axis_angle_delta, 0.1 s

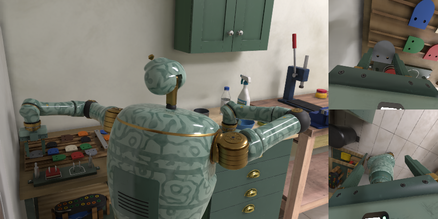R 432 -129 936, 0 0 -100, 0 -100 0, 110. L -36 608 939, -1 1 -100, 81 -59 -1, 54. Base. Camera -772 -454 1564, 83 46 -33, 49 -87 2

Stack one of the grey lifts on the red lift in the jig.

right position: 0.0 0.0 0.0
left position: -0.8 -4.7 2.5; rotation: -0.83 -0.55 -0.07 0.4; gripper: 4.9
base: 0.0 0.0 0.0
